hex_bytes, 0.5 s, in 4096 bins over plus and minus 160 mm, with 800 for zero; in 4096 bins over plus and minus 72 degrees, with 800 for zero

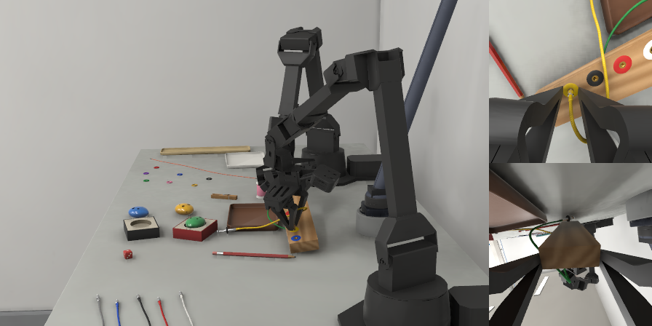R 100 452 1551, 4 18 -98, 99 -14 2, 60. L 93 474 1368, 14 97 22, 49 -26 83, 19. Camera 527, -1 24 97, 100 2 0

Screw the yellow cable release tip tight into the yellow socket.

80080080080080080029880080080080180064CB79
